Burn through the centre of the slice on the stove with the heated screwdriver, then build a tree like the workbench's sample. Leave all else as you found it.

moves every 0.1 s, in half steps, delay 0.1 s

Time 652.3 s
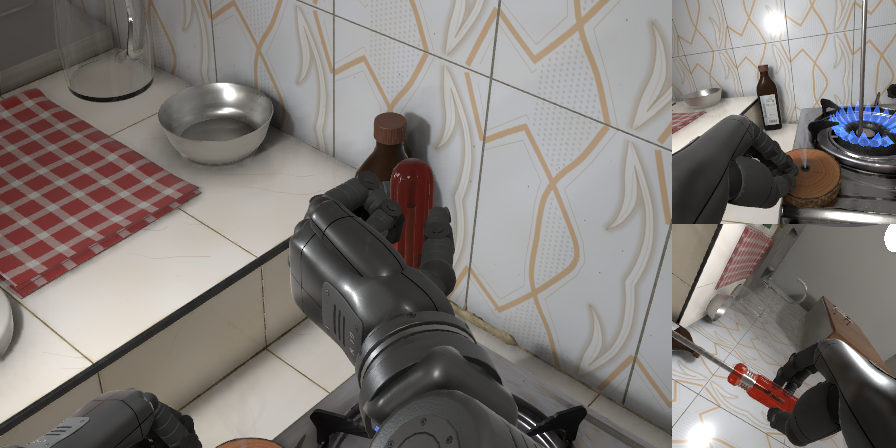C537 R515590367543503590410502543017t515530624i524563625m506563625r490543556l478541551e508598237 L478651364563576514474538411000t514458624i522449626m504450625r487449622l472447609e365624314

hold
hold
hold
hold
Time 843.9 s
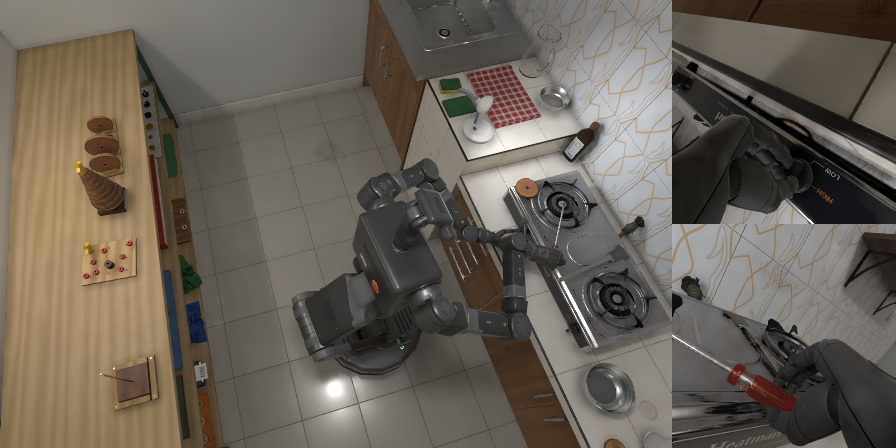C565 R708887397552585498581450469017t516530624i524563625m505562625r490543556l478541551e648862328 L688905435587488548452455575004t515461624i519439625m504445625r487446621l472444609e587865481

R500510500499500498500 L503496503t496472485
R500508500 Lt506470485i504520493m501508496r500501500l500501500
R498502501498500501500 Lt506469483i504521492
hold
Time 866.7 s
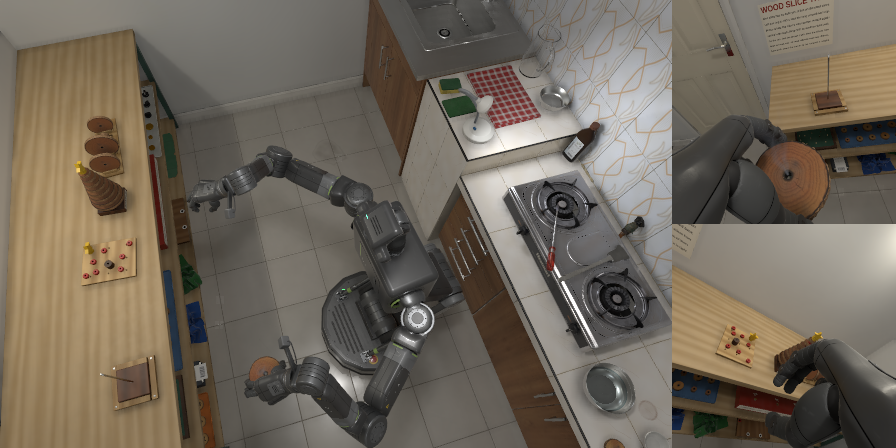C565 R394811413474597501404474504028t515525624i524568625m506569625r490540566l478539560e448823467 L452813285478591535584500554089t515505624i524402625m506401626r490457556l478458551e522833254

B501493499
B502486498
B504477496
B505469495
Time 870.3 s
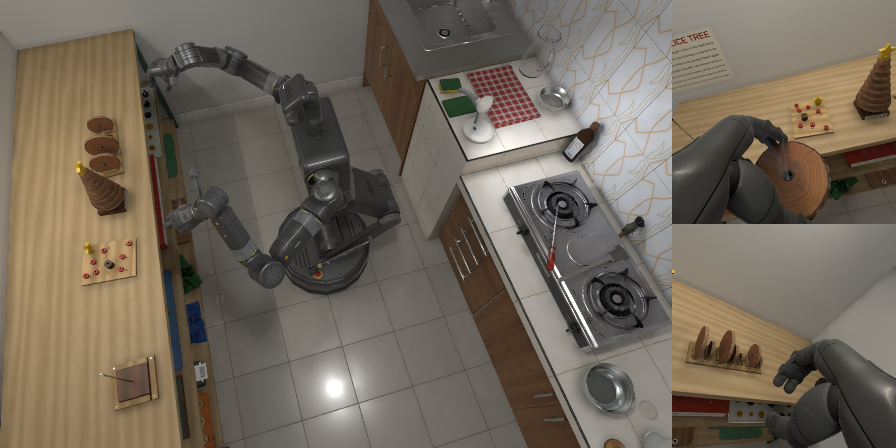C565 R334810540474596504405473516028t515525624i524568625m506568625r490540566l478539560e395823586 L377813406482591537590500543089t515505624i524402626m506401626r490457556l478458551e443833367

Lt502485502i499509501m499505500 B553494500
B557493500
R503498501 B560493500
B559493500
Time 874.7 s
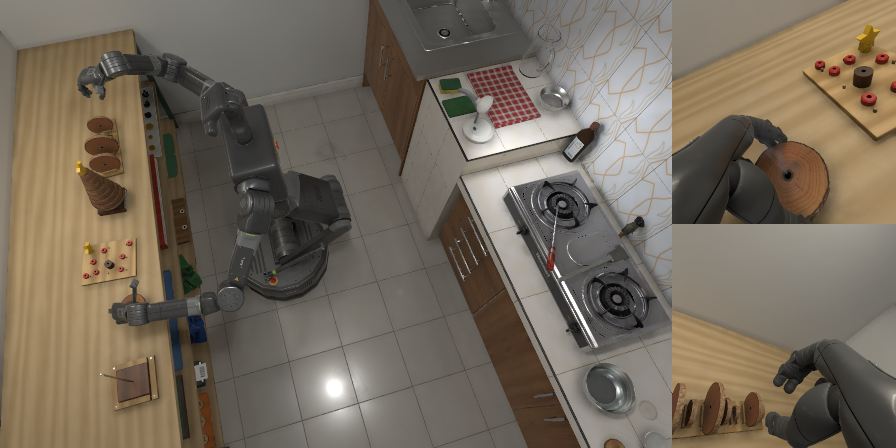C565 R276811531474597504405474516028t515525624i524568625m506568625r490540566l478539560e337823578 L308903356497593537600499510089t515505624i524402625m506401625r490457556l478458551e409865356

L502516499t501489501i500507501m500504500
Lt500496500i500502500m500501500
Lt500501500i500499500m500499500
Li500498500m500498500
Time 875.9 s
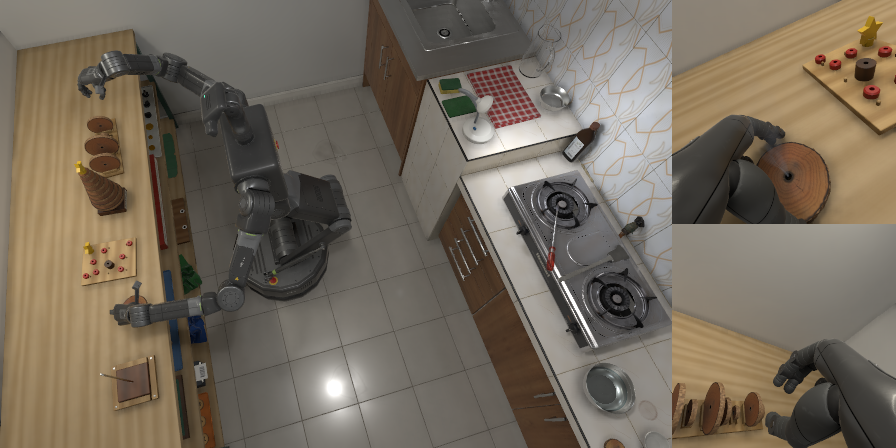C565 R276811531474597504405474516028t515525624i524568625m506568625r490540566l478539560e337823578 L308906356496593536599500510096t514513622i524394624m507391625r490459561l478461556e410866357

Lm499499500r500501504l500500502
Lm499500500l501501502
Lm498501500l501501502
hold
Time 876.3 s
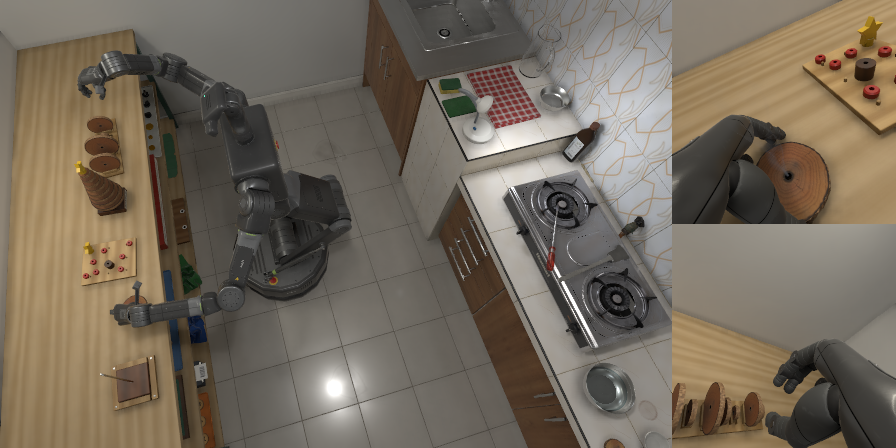C565 R276811531474597504405474516028t515525624i524568625m506568625r490540566l478539560e337823578 L308906356496593536599501510096t515512623i524395625m507391625r490460566l478461559e410866357

Lm498502500
hold
Lm498502500
Lm498503501
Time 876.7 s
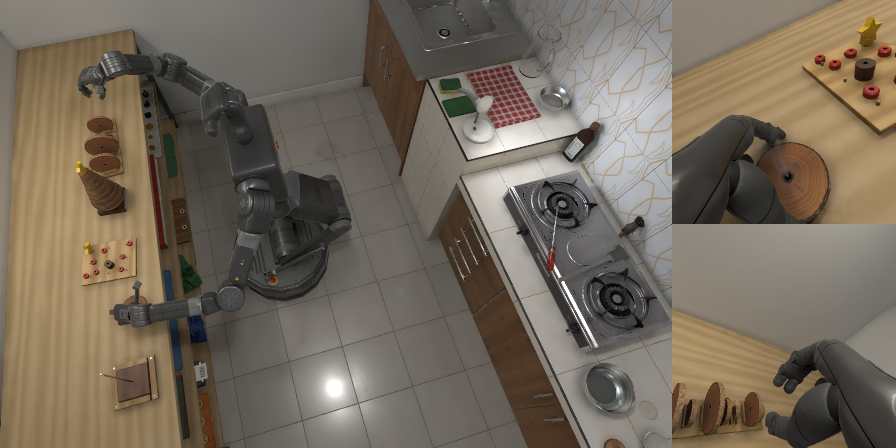C565 R276811531474597504405474516028t515525624i524568625m506568625r490540566l478539560e337823578 L308906356496593536600501510096t515512623i524395625m506391625r490460566l479461560e410866357

hold
Lm499504501
hold
hold
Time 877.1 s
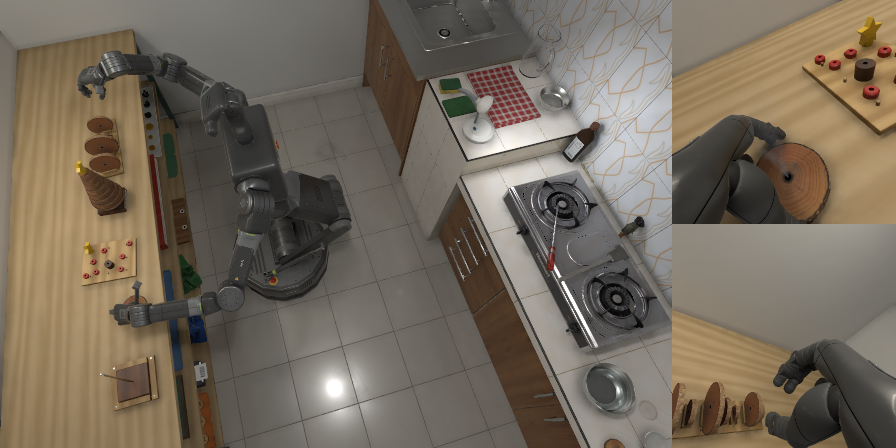C565 R276811531474597504405474516028t515525624i524568625m506568625r490540566l478539560e337823578 L308906356496593536600501510096t515512623i524395625m506392625r490460566l479461560e410866357

Lm499505501
hold
Lm498505501
hold
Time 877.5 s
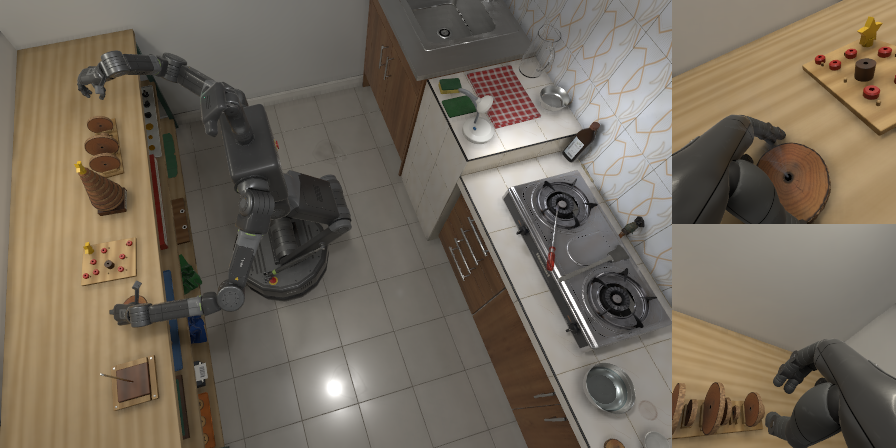C565 R276811531474597504405474516028t515525624i524568625m506568625r490540566l478539560e337823578 L308906356496593536599501510096t515512623i524395625m506392625r490460566l479461560e410866357

Lm498506501
hold
hold
hold
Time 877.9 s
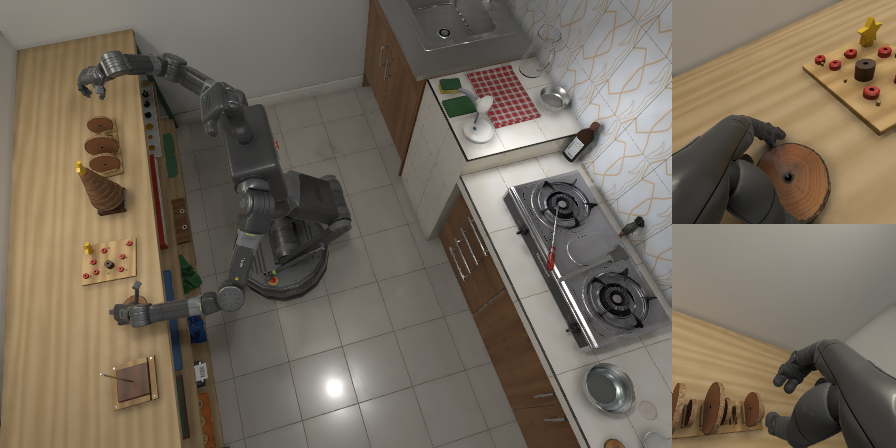C565 R276811531474597504405474516028t515525624i524568625m506568625r490540566l478539560e337823578 L308906356496593536600501510096t515512623i524395625m506393625r490460566l479461560e410866357

hold
Lm499505501
hold
hold
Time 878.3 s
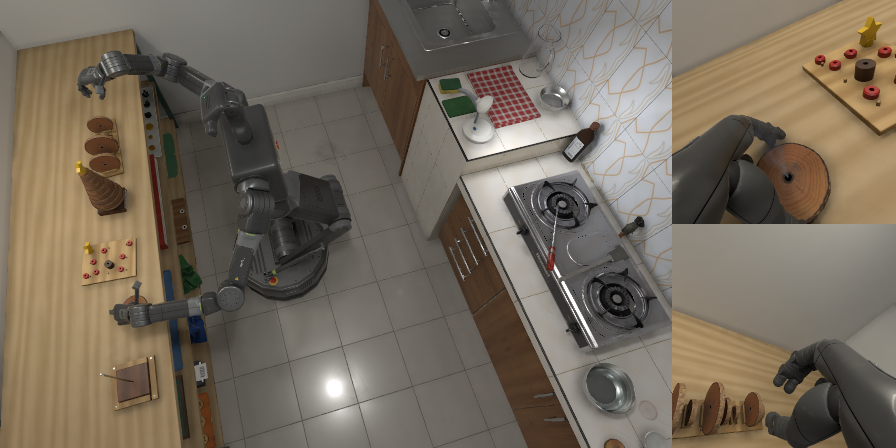C565 R276811531474597504405474516028t515525624i524568625m506568625r490540566l478539560e337823578 L308906356496593536599501510096t515512623i524395625m506393625r490460566l479461560e410866357

hold
Lm499506501
hold
hold
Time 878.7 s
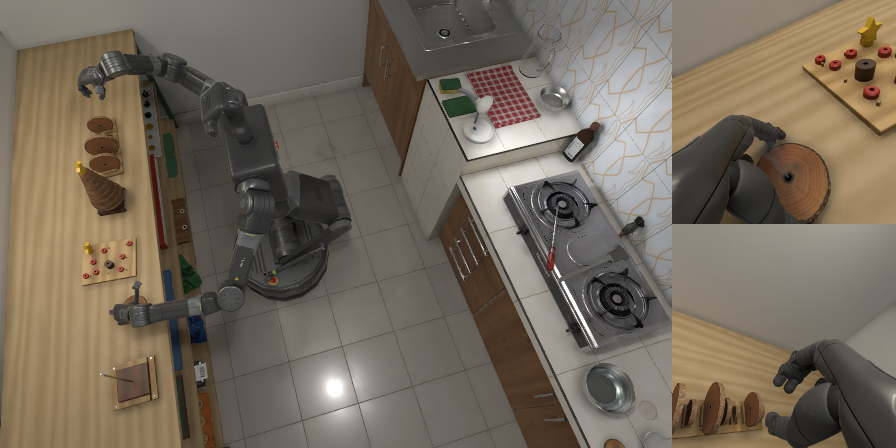C565 R276811531474597504405474516028t515525624i524568625m506568625r490540566l478539560e337823578 L308906356496593536599501510096t515512623i524395625m506394625r490460566l479461560e410866357

hold
hold
hold
Lm500504502
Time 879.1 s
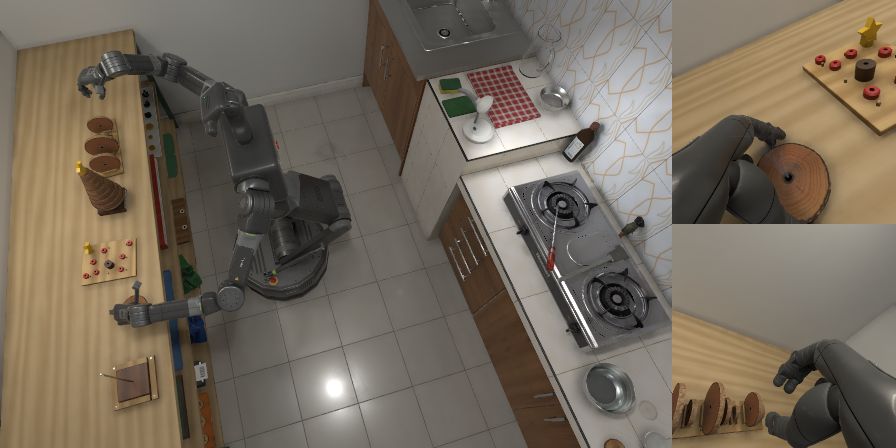C565 R276811531474597504405474516028t515525624i524568625m506568625r490540566l478539560e337823578 L308906356496593536599501510096t515512623i524395625m506394625r490460566l479461560e410866357

hold
Lm500504501
hold
hold
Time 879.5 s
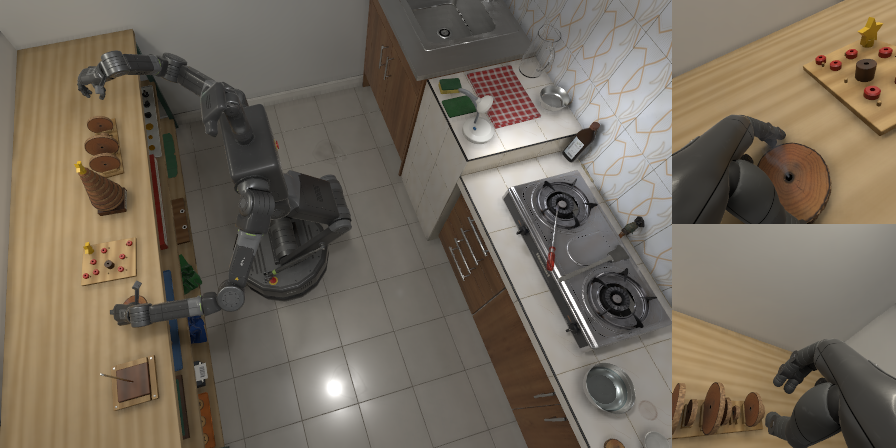C565 R276811531474597504405474516028t515525624i524568625m506568625r490540566l478539560e337823578 L308906356495593536599501510096t515512623i524395625m507394626r490460566l479461560e410866357

Lm499503501
hold
L505500503
L503490503m499503500
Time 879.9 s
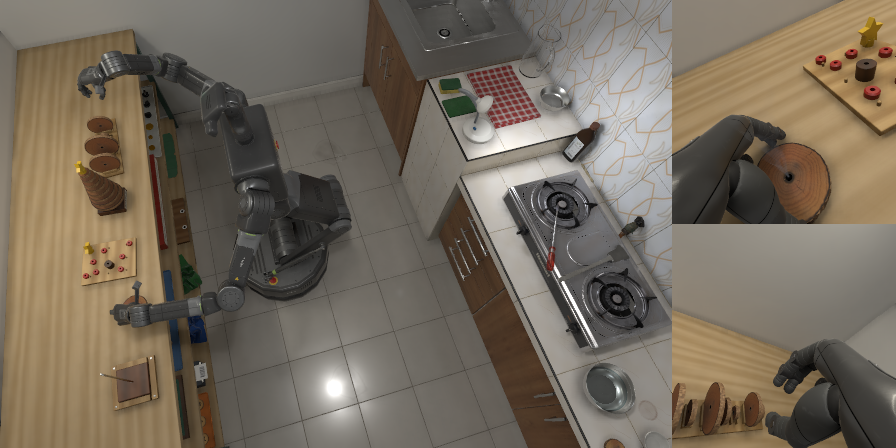C565 R276811531474597504405474516028t515525624i524568625m506568625r490540566l478539560e337823578 L308906356496593536599501510096t515512623i524395625m506394626r490460566l479461560e410866357

L503476501m499503500
L503456501m500500499
L503442501m500497500
L503432501m501497500
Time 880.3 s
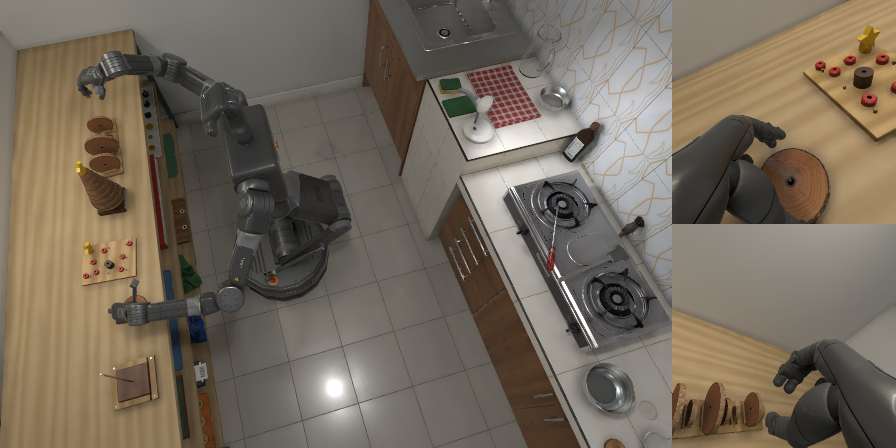C565 R276811531474597504405474516028t515525624i524568625m506568625r490540566l478539560e337823578 L308900356497593537599500510096t515512623i524395625m506396626r490460566l479461560e410865356

L502430499
L502434499
L501444502
L501466502
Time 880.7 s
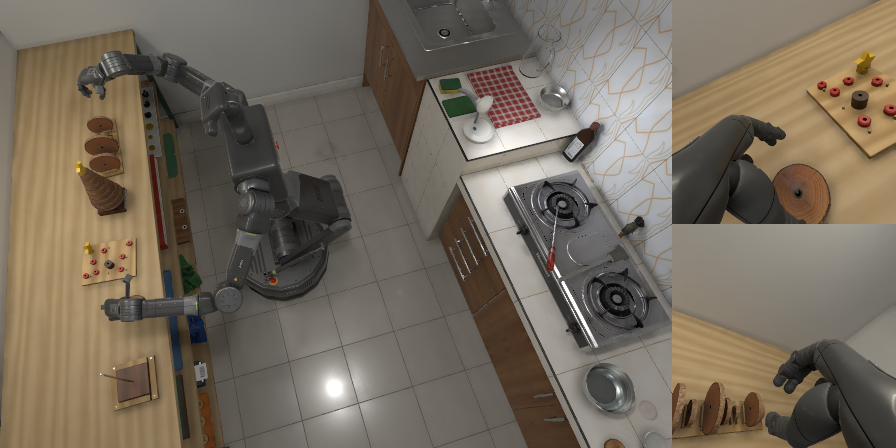C565 R276811531474597504405474516028t515525624i524568625m506568625r490540566l478539560e337823578 L308887356497593536599500510096t515512623i524395625m507394626r490460566l479461560e409860353

hold
L502496499
hold
hold
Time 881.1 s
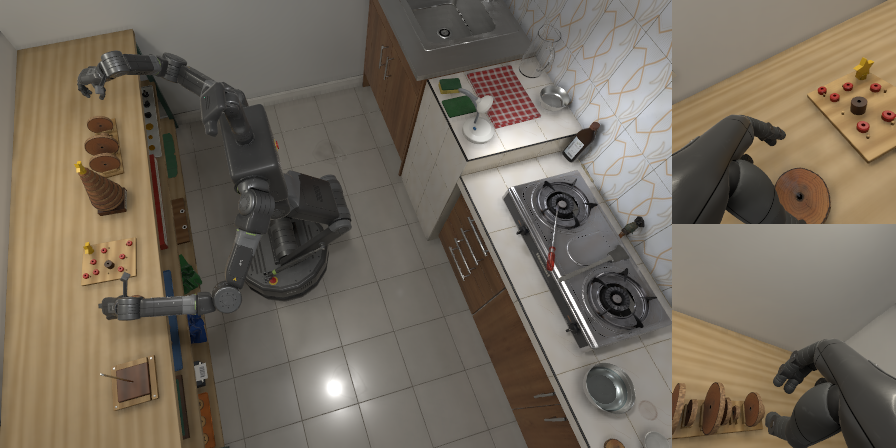C565 R276811531474597504405474516028t515525624i524568625m506568625r490540566l478539560e337823578 L308884356497593537599499510096t515512623i524395625m507394626r490460566l479461560e408858353

L503498501
hold
Li498499500m499510500
Li495499499m498537491
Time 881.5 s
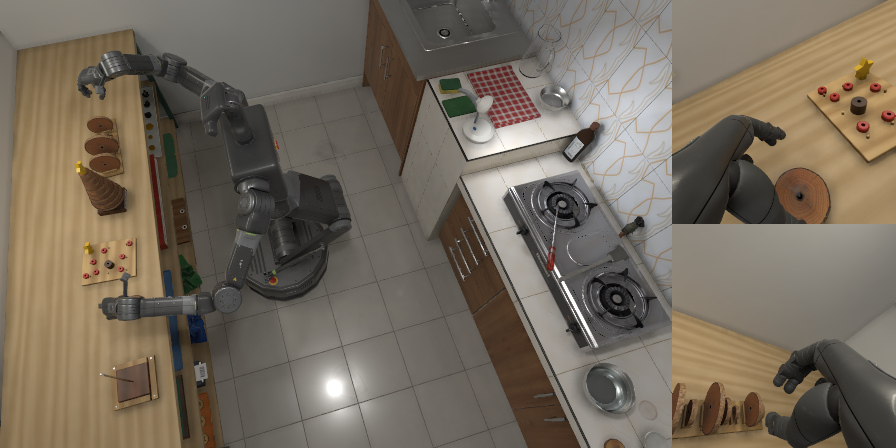C565 R276811531474597504405474516028t515525624i524568625m506568625r490540566l478539560e337823578 L308884356497593537599499510096t515512623i524395625m506396626r490460566l479461560e408858353

Li493499499m499556468
Li494499499m501548453
Li496500500m502524460
Lm501506479
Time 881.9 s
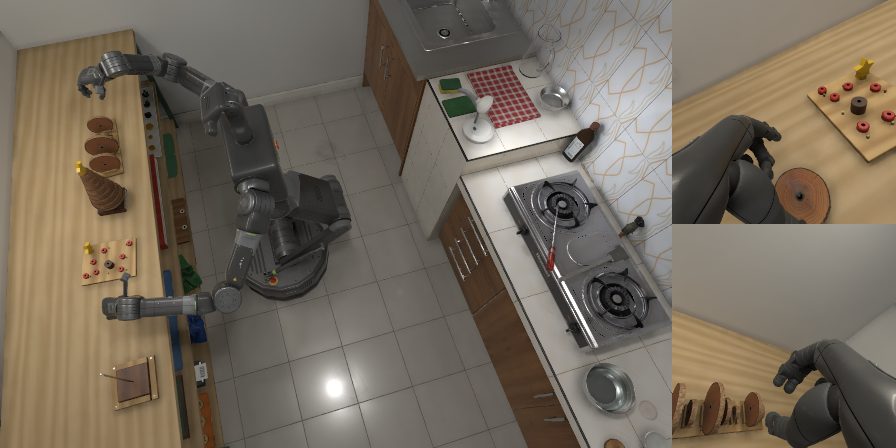C565 R276811531474597504405474516028t515525624i524568625m506568625r490540566l478539560e337823578 L308884356497593537599499510073t515512623i517394624m506454587r490460566l479461560e408858353

Lm500501493
hold
hold
R501502502503492501500 Lt500488502i500504501
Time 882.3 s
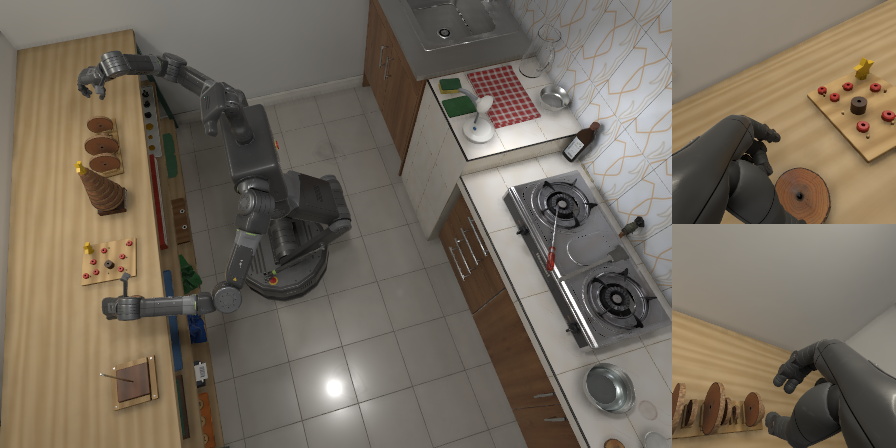C565 R276811531474597504405474516028t515525624i524568625m506568625r490540566l478539560e337823578 L308884356497593537599499510071t515512623i515395624m506457575r490460566l479461560e408858353

R497508503505482503500 Lt500482502i500510502
R493512504508474506500 Lt500483501i500511501
R493512504510468505500 Lt500487500i500513500
R493514504512466504500 Lt500488500i500511500
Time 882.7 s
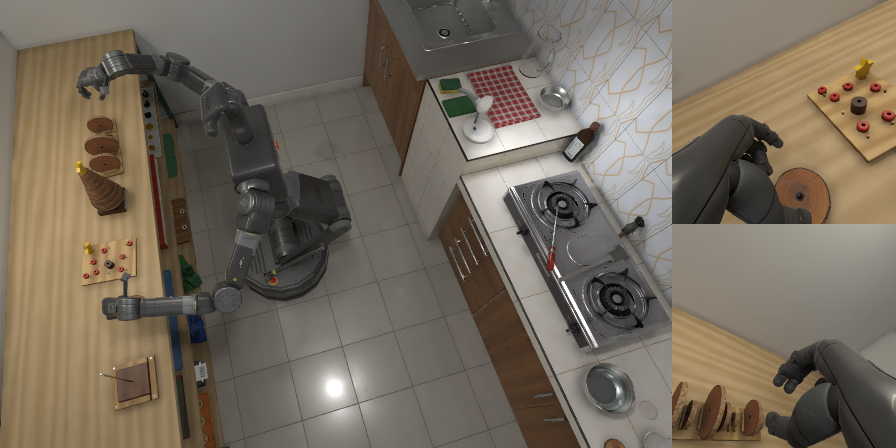C565 R275813531471596505404471498028t515525624i524568625m506568625r490540566l478539560e340826582 L308884356497593537599499510046t516493624i515408625m506457575r490460566l479461560e408858353

R490514503513464506500 Lt500493500i500512500
R490516503511464507500 Lt500494500i500512500
R491516505511464507500 Li500506500
R491516505511464507500 Li500505500
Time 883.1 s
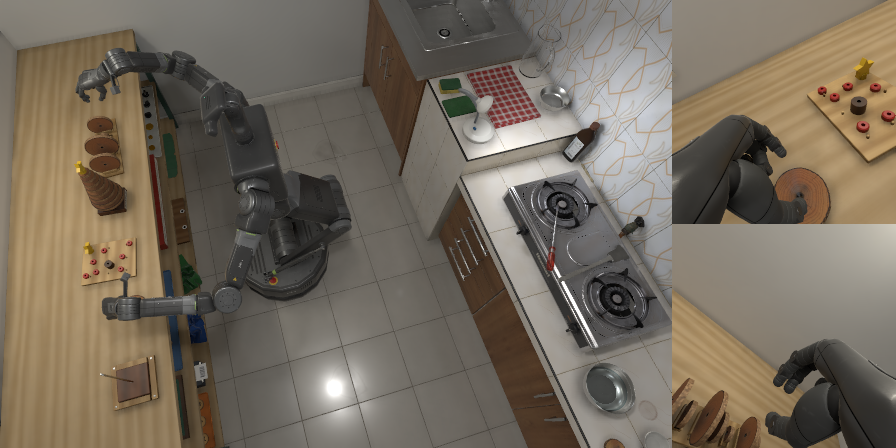C565 R272816532466594505409469474028t515525624i524568625m506568625r490540566l478539560e343828586 L308884356497593537599499510031t516485624i515421625m506457575r490460566l479461560e408858353

R491516505513464506500 Lt500498500
R491516505513464506500 Lt500499500i500503500
R490516503513464506500 Lt500494499i500507499m500500498r500500499l500500499
R491516505510464505500 Lt500499500i500501500m500500499r500500501l500501500
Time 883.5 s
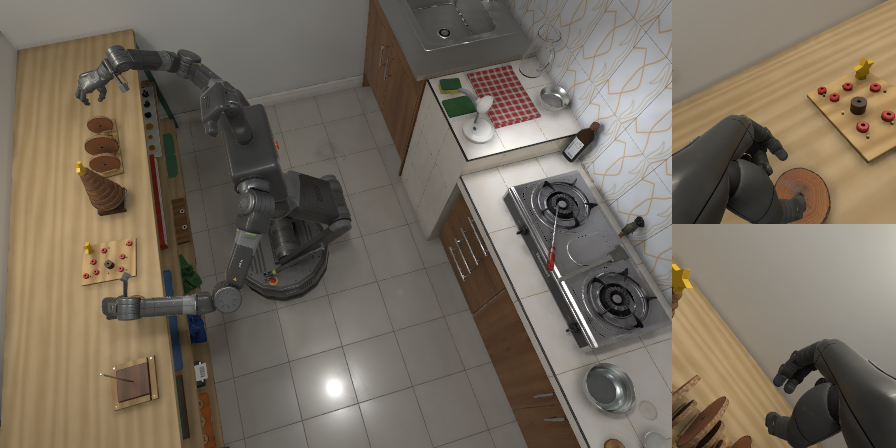C565 R269821532460592504423469445028t515525624i524568625m506568625r490540566l478539560e348831590 L308884356497593537599499510026t515482624i516426625m506457574r490460565l479461559e408858353

R491516505510462505500 Lm500500501l500501500
R491516505513462506500 Lm500500501r500500501l500500501
R490516503513464506500
R490516503513464506500
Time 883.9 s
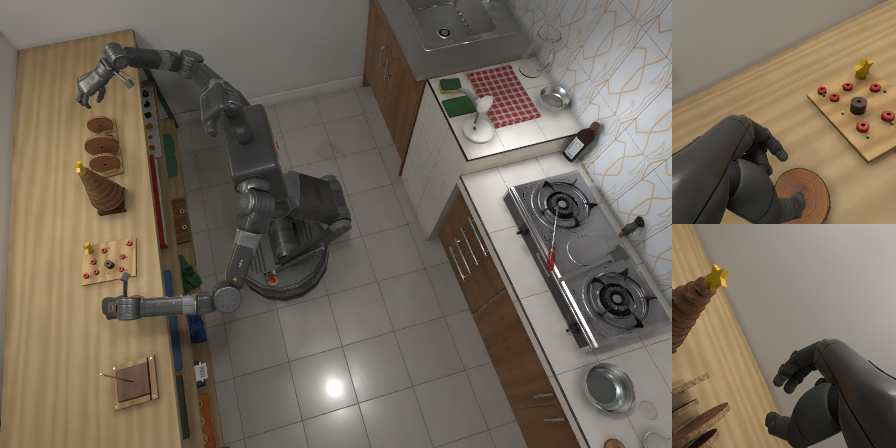C565 R267824533456590501439471426028t515525624i524568625m506568625r490540566l478539560e349832591 L308884356497593537599499510026t515482624i516425625m506457574r490460566l479461560e408858353

R491516505513464506500
R491516505513464506500
R491514505513462506500 L503494501
R491514505513462506500 L501472502
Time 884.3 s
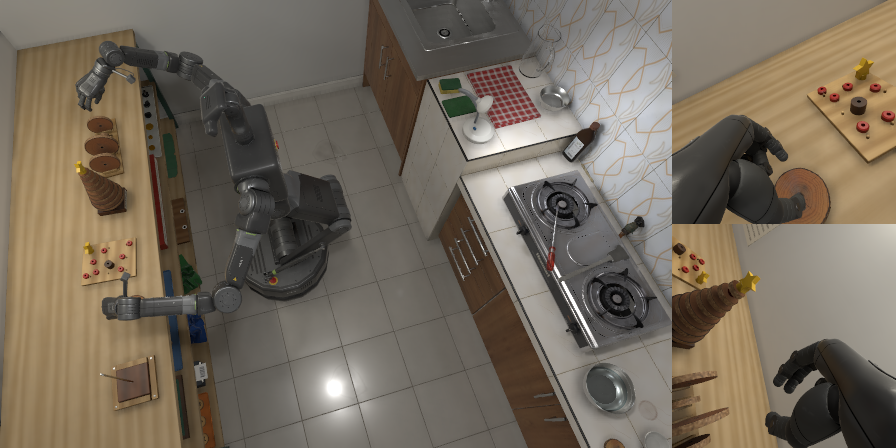C565 R264828534453588496465478409028t515525624i524568625m506568625r490540566l478539560e348834590 L308884356497593537599499510026t515482624i516425625m506457574r490460566l478461560e408858353

R489514506513464506500 L499450503
R489516504513464506500 L490438514503500501500
R490516503513464506500 L480442530
R491516505513464506500 L464456552
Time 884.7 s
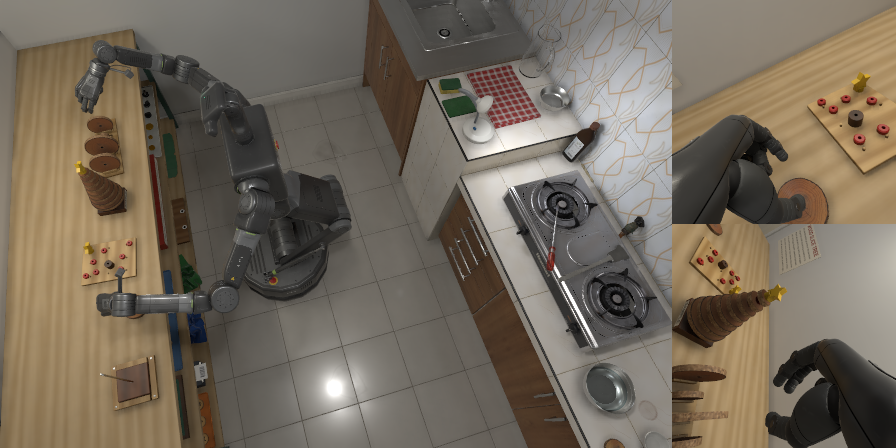C565 R262831534451586492489484402028t515525624i524568625m506568625r490540566l478539560e345835587 L307874358496593538599500510026t515482624i516425625m506457574r490460566l478461560e406856352

R491516505513464506500 L452472566502500499500
R489516506513464506500 L442486580
R489518504513464506500 L438494586503500501500
R491524505510468505500 L435498591
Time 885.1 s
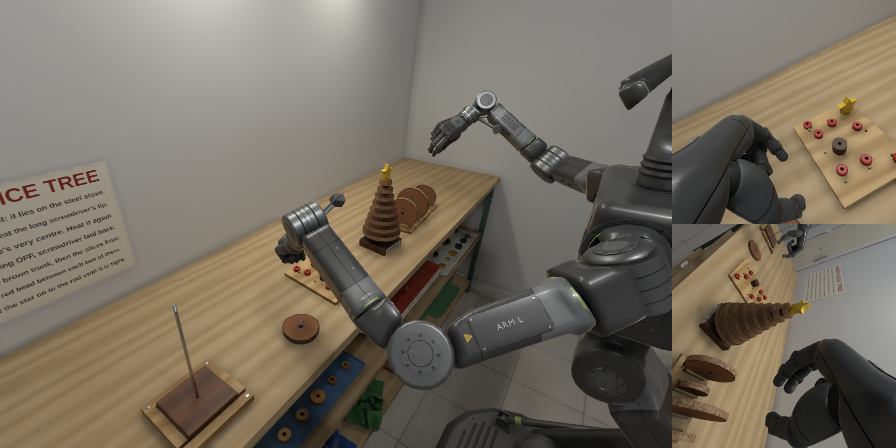C527 R590589559458585531433494426028t515525624i524568625m506568625r490540566l478539560e674587522 L484623434529592526568499427026t515482624i516425625m506457574r490460566l478461560e531608346

R500534506508474494500 L530498602
R501546504508482496500 L530504595503500499500
R499558502505490498500e507518498 L527514581
R501570498 L521530562e506506542
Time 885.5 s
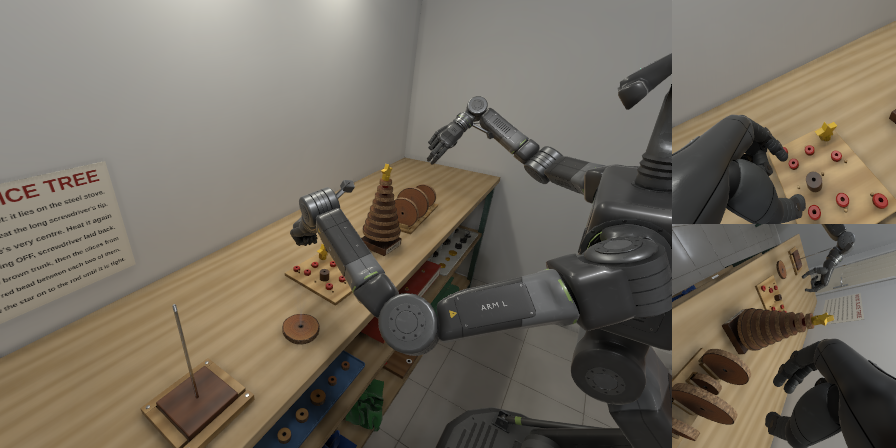C527 R590597560456585529444499417028t515525624i524568625m506568625r490540566l478539560e672588522 L490624452530591527568499427026t515482624i516425625m506457574r490460566l478461560e531608358

R501578496500498500500 L513546543
R501576496 L506558519
R499572496 L502568505
R499560496 L501562498
